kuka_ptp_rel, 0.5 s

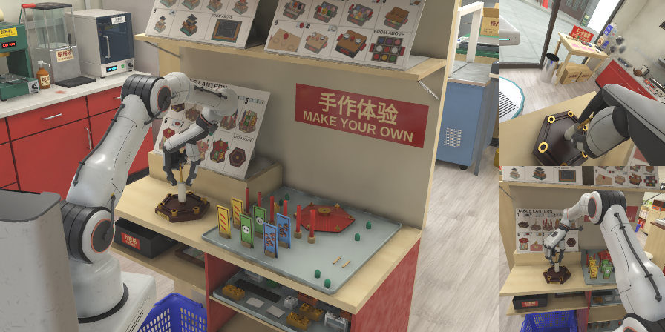R joints 11 45 67 0 106 -151, 662 -2 110, -7 0 -100, -18 98 1, 13, tips 21 41 177, 22 90 179, 9 62 105, -14 57 94, -30 55 85. Torso joints 536. Base. Camera -814 -572 831, 90 21 -39, 22 -97 0

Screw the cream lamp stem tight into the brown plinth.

PTP_REL {A1 0.65, A2 -2.03, A3 3.46, A4 4.03, A5 -5.06, A6 5.44}
GRIP(0.0)
SET_thumb({thumb_x 0.6, thumb_y 6.9, thumb_z -1.7})
SET_index({index_x 2.2, index_y -9.0, index_z -2.4})
SET_middle({middle_x 0.1, middle_y -0.5, middle_z -4.2})
SET_ring({ring_x 0.0, ring_y 0.4, ring_z -3.8})
SET_little({little_x 0.4, little_y 0.7, little_z -2.8})
